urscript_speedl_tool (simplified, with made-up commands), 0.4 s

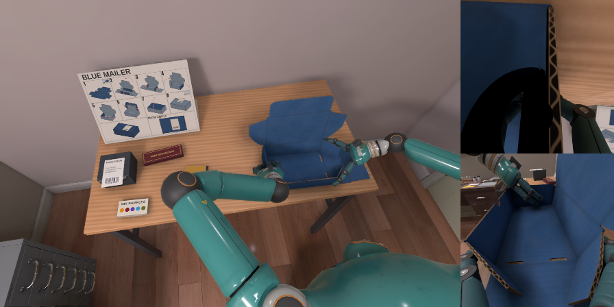R 330 839 464, -90 43 -5, -6 0 100, 126, tips 0 -93 134, 12 90 136, -12 87 139. L 100 849 457, -3 69 73, -100 3 -7, 6, tips 0 13 143, 12 -11 144, -12 -10 145. Base. Camera 880, -4 85 52, 100 5 0

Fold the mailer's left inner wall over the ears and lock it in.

right: speedl(in_tool([0.000, 0.000, 0.000, 0.00, 0.00, 0.00]), a=5)
right: rq_move(0)
right: set_thumb([0.000, 0.000, 0.000])
right: set_index([0.000, 0.000, 0.000])
right: set_middle([0.000, 0.000, 0.000])
left: speedl(in_tool([-0.002, -0.001, -0.006, -0.11, 0.05, 0.02]), a=5)
left: rq_move(255)
left: set_thumb([0.000, 0.000, 0.000])
left: set_index([0.000, 0.000, 0.000])
left: set_middle([0.000, 0.000, 0.000])
set_base([0.000, 0.000, 0.000])
